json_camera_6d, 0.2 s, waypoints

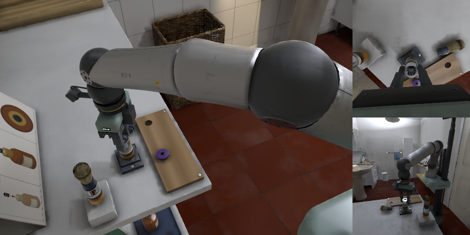R -134 57 716, 6 69 73, 13 -73 68, 32. Camera 636, -6 -69 -73
{"arm": {"position": [-0.134, 0.057, 0.716], "rotation": [-0.990, -0.051, 0.132, 0.128, -0.726, 0.676], "gripper": 0.032}}

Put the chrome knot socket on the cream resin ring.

{"arm": {"position": [-0.133, 0.058, 0.719], "rotation": [-0.991, -0.064, 0.119, 0.128, -0.722, 0.680], "gripper": 0.000}}
